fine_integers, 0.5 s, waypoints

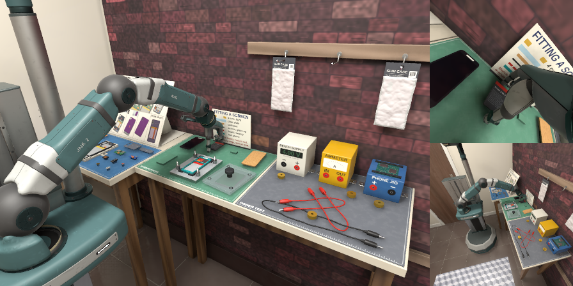R 33 740 16, 0 1 -100, -2 100 1, 56, tips 15 -1 124, 15 95 126, 6 43 74. Base. Camera 685 -136 533, -54 73 -42, 81 58 -4
3251,73971,1650,-294,31402,120,5559,1514,-145,12449,1503,9518,12551,648,4311,7428,0,0,0

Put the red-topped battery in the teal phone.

3226,73984,1603,-299,31410,170,3055,1518,656,12455,1500,8689,12553,648,4356,7393,5,0,-2
